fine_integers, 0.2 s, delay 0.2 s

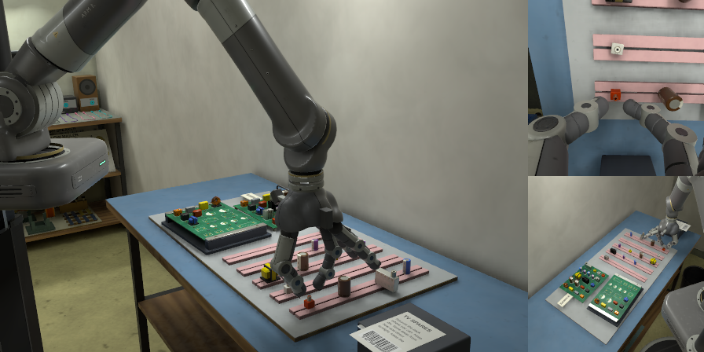R 600 -126 869, 2 1 -100, 84 54 2, 17, tips 0 -21 176, 30 124 157, 0 19 178, -30 124 157. Base. Camera 580 -985 1301, -6 96 -27, 100 5 -3
60018,-12572,86869,14983,27495,273,1731,0,-2144,17594,3034,12445,15696,0,1917,17763,-3034,12430,15714,0,0,0

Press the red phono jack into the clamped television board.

60020,-12597,84889,14743,27627,274,2420,0,-2444,17594,3034,12452,15688,0,2317,17863,-3034,12446,15750,-10,0,-2
